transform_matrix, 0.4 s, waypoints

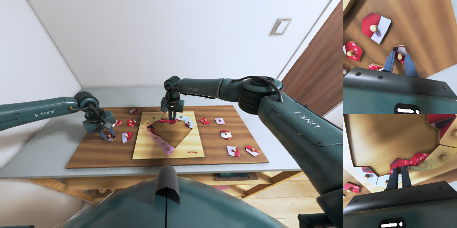R 549 -22 39, 0 0 -100, 26 97 0, 11. L 449 294 34, 0 0 -100, -62 78 0, 27. Base. Camera 111 -2 500, 71 -2 -70, -3 -100 0
right matrix: -0.966 0.258 0.001 0.549 0.258 0.966 0.003 -0.022 0.000 0.003 -1.000 0.039; gripper: 0.011
left matrix: -0.784 -0.621 0.001 0.449 -0.621 0.784 -0.001 0.294 0.000 -0.002 -1.000 0.034; gripper: 0.027
base: 0.000 0.000 0.000

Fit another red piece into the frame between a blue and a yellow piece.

right matrix: -0.964 0.266 -0.002 0.549 0.266 0.964 0.005 -0.022 0.004 0.005 -1.000 0.039; gripper: 0.027
left matrix: -0.784 -0.620 0.001 0.449 -0.620 0.784 -0.001 0.294 0.000 -0.002 -1.000 0.034; gripper: 0.000
